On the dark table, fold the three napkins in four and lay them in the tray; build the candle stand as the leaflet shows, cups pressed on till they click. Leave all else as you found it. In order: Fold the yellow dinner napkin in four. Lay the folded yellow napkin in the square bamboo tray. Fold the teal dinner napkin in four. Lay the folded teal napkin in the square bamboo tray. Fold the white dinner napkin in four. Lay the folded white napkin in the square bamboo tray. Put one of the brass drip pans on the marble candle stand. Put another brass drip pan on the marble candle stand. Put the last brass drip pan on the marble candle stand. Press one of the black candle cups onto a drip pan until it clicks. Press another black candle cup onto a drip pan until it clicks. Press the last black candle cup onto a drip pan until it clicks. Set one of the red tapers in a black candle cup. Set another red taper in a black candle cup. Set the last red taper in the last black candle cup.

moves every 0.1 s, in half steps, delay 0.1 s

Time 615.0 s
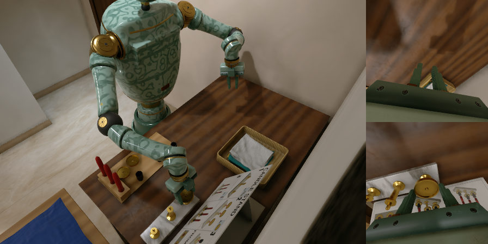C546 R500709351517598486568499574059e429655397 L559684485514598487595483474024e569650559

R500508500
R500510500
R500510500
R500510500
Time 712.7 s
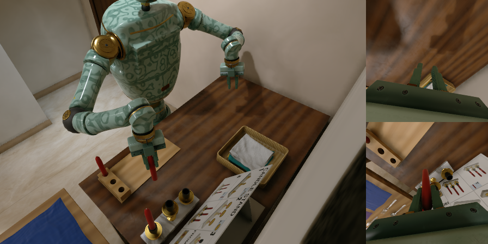C546 R472670359506598479595500531020e403644392 L559684485515598487595482474024e569651559

R566498486e575512499
R564500485e572508502
R563502480e572506508
R559508476e572506510
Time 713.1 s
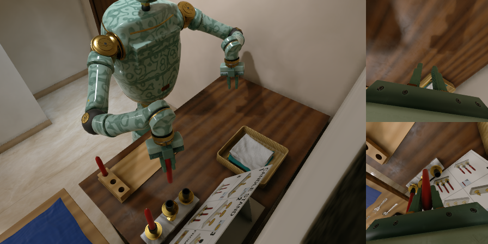C546 R487669356506598479595500532020e420646392 L559684485514598487595482474024e569651559

R555514474e566508513
R546520477
R533522483
R516518491
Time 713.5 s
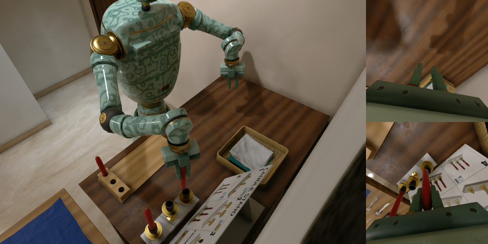C546 R498673351506598479595500532020e434647394 L559684485514598487595483474024e569651559

R504510496
R500504500501500499500
hold
hold
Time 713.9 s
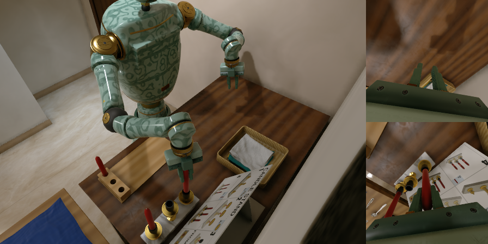C546 R500675350507598479595500532020e437647395 L559684485514598487595483474024e569651559

R497502500
R497506500
R499508501
R499506501
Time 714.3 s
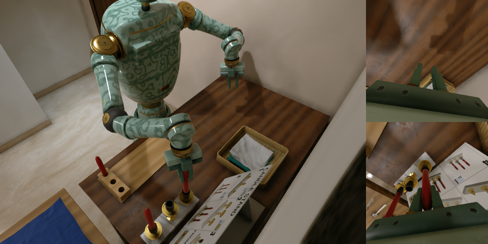C546 R500676350507598479595500532020e437648395 L559684485514598487595483474024e569651559

hold
R499500501
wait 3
R500500500
R500504500
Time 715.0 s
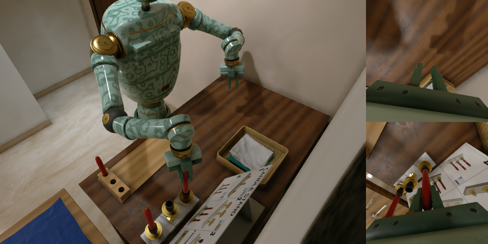C546 R499677350507598479595500532020e436648395 L559684485514598487595483474024e569651559

R499506501
R499508501
R499510501
R499512501
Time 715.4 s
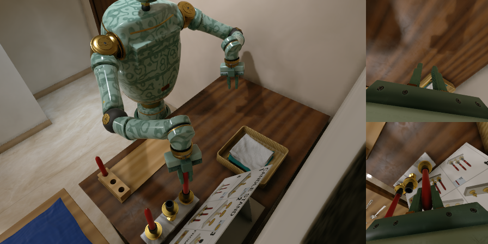C546 R500678350507598479595500532020e436649395 L559684485514598487595483474024e569651559

R499512501
hold
R500510500
hold
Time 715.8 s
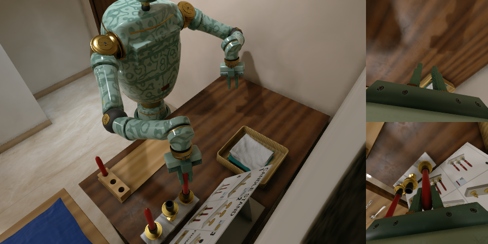C546 R499679350507597479595500532020e436649396 L559684485514598487595482474024e569651559

hold
R500508503
hold
hold
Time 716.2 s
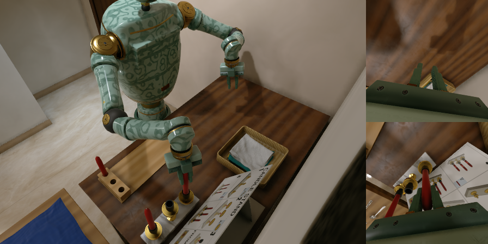C546 R500679350507597479595500532020e436649396 L559684485514598487595483474024e569651559

R499510501
hold
R499514501
R500518500
R500520500
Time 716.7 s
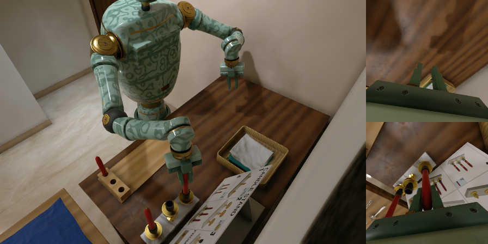C546 R499679350507597479595500532020e436650396 L559684485514598487595482474024e569651559

R499518501
R499518501
R499520501
R499520501
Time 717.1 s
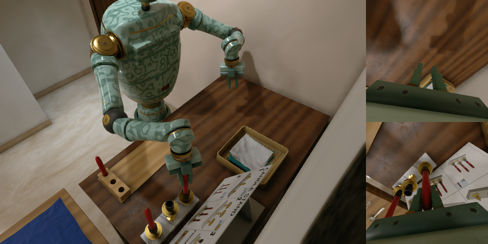C546 R499682350507597479595500532020e435651396 L559684485514598487595482474024e569651559

R499518501
R499518501
R500520500
hold
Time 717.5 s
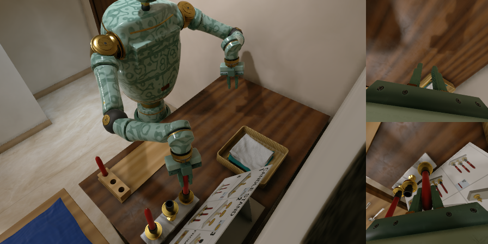C546 R499683350508597478595500532020e435651396 L559684485514598487595482474024e569651559

hold
R499522501
R499524501
R499526501
hold
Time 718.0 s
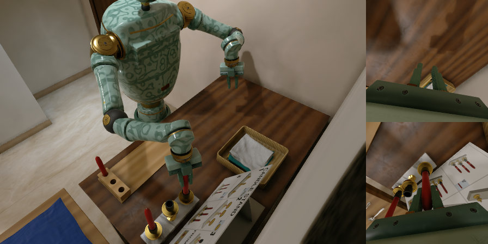C546 R500683350507597478595500532020e435651396 L559684485514598487595482474024e569651559

hold
R499520501
R499514501
R499506501
R499500501503500500518
hold
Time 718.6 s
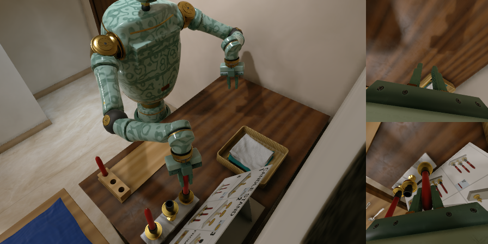C546 R500683350507597479595500532020e435651396 L559684485514598487595483474024e569651559

R499500501500500500500
hold
hold
hold
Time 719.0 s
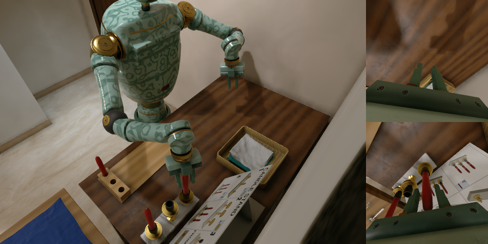C546 R500683350507597479595500532038e435651396 L559684485514598487595482474024e570650559

R498488507
R495474515
R487458533
R478452550
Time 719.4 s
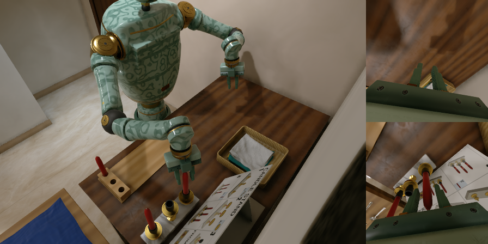C546 R499679353507597479595500532038e434651396 L559684485514598487595483474024e569650559

R462464553
R445482547
R428494536e420496492
R417498527e414496497
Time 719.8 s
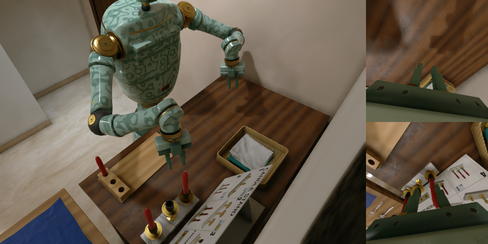C546 R490673363508597478595500532038e423649393 L559684485514598487595483474024e569651559

R409498518e404490501
R405498514e399484505
R402498514501500501500e398480512
R403500515e399474519
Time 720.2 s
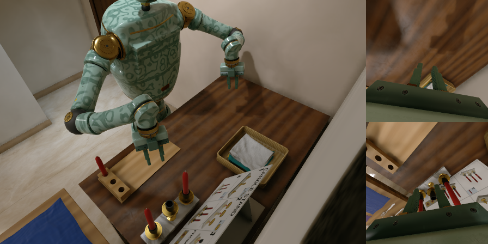C546 R470673367508597479595499532038e403647394 L559684485514598487595483474024e569651559

R406500518e398464525
R410500520e400452529
R428500517
R448500512e438440521
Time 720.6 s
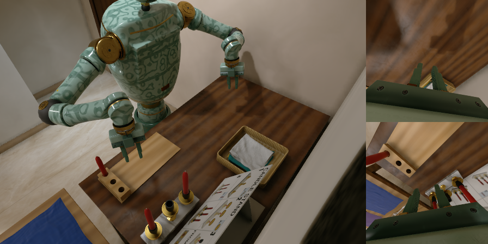C546 R451673371508597479595499532038e381640399 L559684485514598487595483474024e569651559

R460502509e448446520
R463500510e461480522
R454502512e466534534
R431504517e462580556
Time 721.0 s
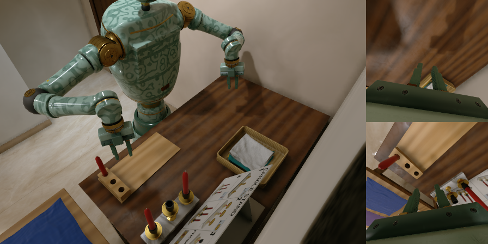C546 R442673373508598479595499532038e370631404 L559684485514598487595483474024e569651559

R413508520499500501500
R410510520
R417512516
R427518512
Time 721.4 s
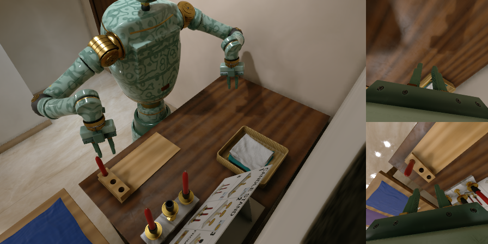C546 R424675377508597479595499532038e362648418 L559684485514598487595483474024e569651559

R441524510
R461526508e500538541
R480524505e506530524
Re504514510
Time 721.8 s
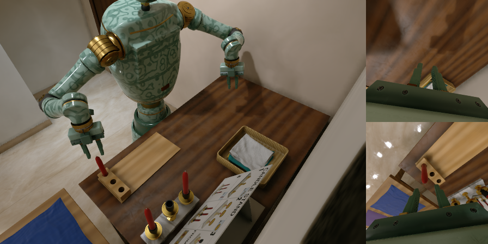C546 R414680379508597479595499532038e359658431 L559684485514598487595483474024e569651559

R499504501
hold
hold
R500508500
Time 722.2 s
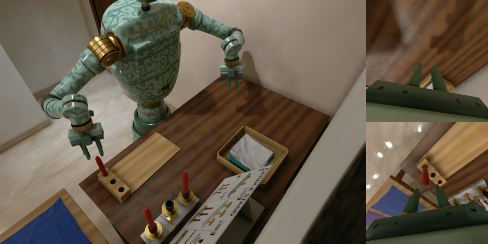C546 R413681379508597479595500532038e359660432 L559684485514598487595482474024e569651559

R501522499
R501540499
R503554500500502500500e531554528
R501562501e541562536
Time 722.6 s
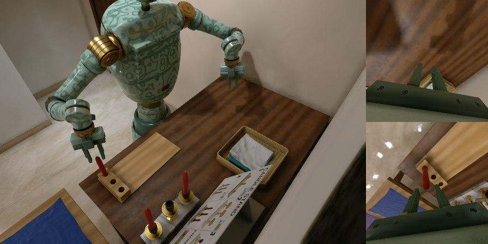C546 R414687379507598479595500532038e361664434 L559684485514598487595483474024e569651559

R500560500e542558537
R499546501e533542530
R500528503e523526519
R499512501
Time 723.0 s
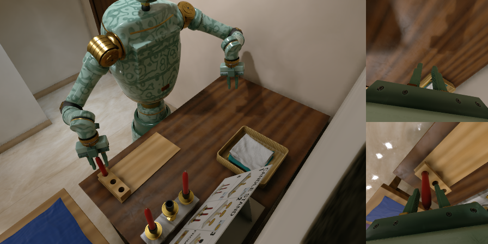C546 R414699379507598479595500531038e369676442 L559684485514598487595483474024e569651559

R500504500
R500500500
hold
R500498500500500500493
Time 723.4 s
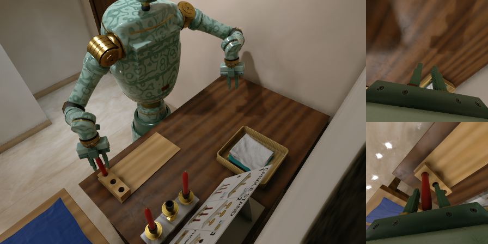C546 R414700379507597479595500531038e371677443 L559684485514598487595482474024e569651559

R499498499
hold
R499500499500500500495
hold
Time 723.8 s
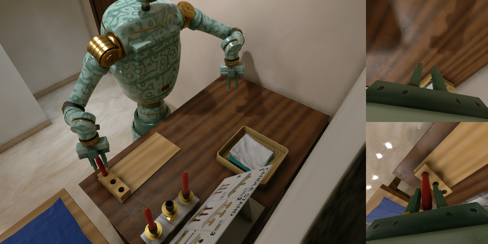C546 R414700378507598479595500531026e371677443 L559684485514598487595483474024e569651559

R499498501500500500493
R499498501
R500500500500500500493
R500500500
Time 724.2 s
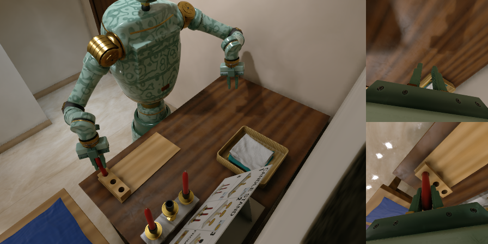C546 R414700378507598479595500531020e371677443 L559684485514598487595483474024e569651559

hold
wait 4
R500488500
R501474501
R500456500
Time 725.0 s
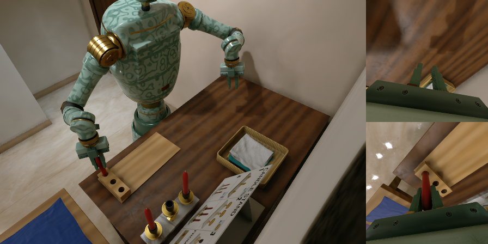C546 R414698378507598479595500531020e370676442 L559684485514598487595483474024e569651559

R500440500e465450464
R503432500e465440459
R506432497e468434453
R522436488e480434442
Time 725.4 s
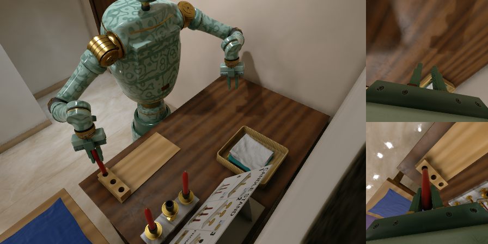C546 R414685378507598479595500531020e363666435 L559684485514598487595482474024e569651559

R539442478
R551452470
R557462467
R557470467499498499500
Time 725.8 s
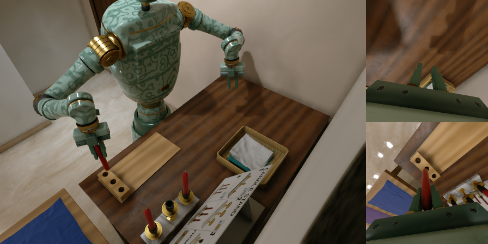C546 R423674373506598480595500531020e361651421 L559684485514598487595482474024e569651559

R558474469e528448445
R559474470
R562476470
R552480474
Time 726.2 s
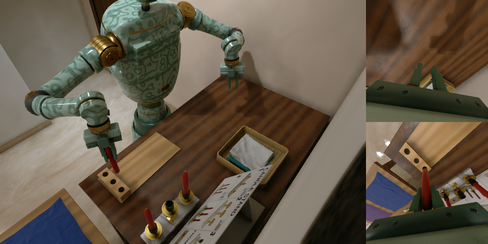C546 R435668367506598479595501532020e367636407 L559684485515598487595482474024e569651559

R541484476500500497500e521332478
R539486478e535336487
R549486474
R561486469
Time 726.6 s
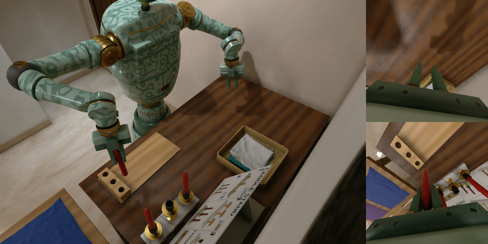C546 R444665361506598480595500531020e373604401 L559684485515598487595482474024e569651559

R565486465
R567486463
R567488463
R565490462499498499500
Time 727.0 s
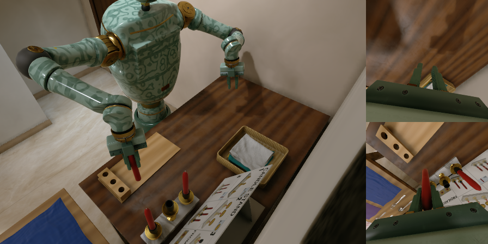C546 R458662354506598480595500531020e390589397 L559684485515598487595482474024e569651559

R561494460
R560498459
R559500457
R560504456
